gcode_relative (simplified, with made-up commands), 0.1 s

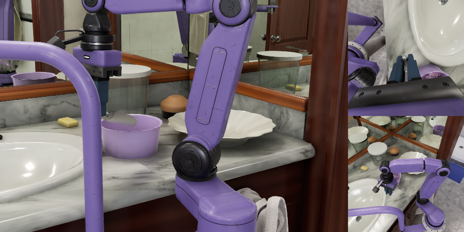R 137 284 1192, -5 3 -100, 50 86 0, 13. Camera -767 -50 1437, 95 18 -26, 19 -98 2

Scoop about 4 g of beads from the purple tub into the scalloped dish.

G91 G1 X19.8 Y8.7 Z12.7 A3.7 B4.6 C-6.8 S0.0
